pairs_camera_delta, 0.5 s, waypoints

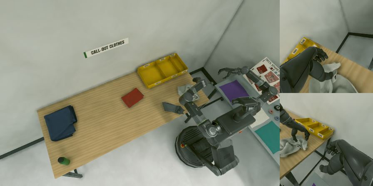R 871 -183 1869, -45 58 68, -68 -71 16, 51, tips 15 14 124, 21 80 125, 4 80 125, -13 80 122, -27 82 109. L 626 -97 1917, 0 46 89, -2 89 -46, 51, tips 15 -14 124, 21 -80 125, 4 -80 125, -13 -80 122, -28 -83 109. Base. Camera 1736, 4 -47 -88

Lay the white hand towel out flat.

R: position x=+14 y=-8 z=+6 rotation rx=-1.0 ry=-3.2 rz=-2.1 grip=+1 thumb thumb_x=+0 thumb_y=+0 thumb_z=+0 index index_x=-1 index_y=+0 index_z=+0 middle middle_x=+0 middle_y=+0 middle_z=+0 ring ring_x=+0 ring_y=-1 ring_z=+0 little little_x=+0 little_y=-1 little_z=+0 | L: position x=+15 y=+18 z=+69 rotation rx=-0.6 ry=-0.6 rz=+4.2 grip=+1 thumb thumb_x=+0 thumb_y=+0 thumb_z=+0 index index_x=+0 index_y=+1 index_z=+0 middle middle_x=+0 middle_y=+0 middle_z=+0 ring ring_x=+0 ring_y=+1 ring_z=+0 little little_x=+0 little_y=+1 little_z=+0
